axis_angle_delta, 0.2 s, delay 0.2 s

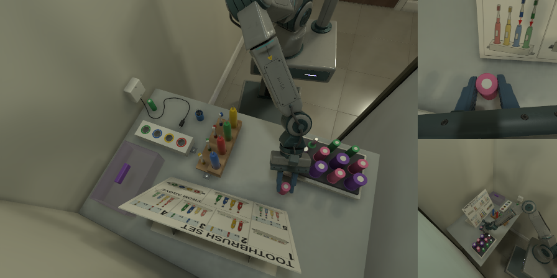R 698 68 48, 68 8 -73, 10 -99 -1, 29. Camera 889 -54 775, -39 -20 -90, -24 96 -11

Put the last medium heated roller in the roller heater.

position: -1.4 0.5 4.6; rotation: 0.04 0.08 1.00 1.6; gripper: 1.9
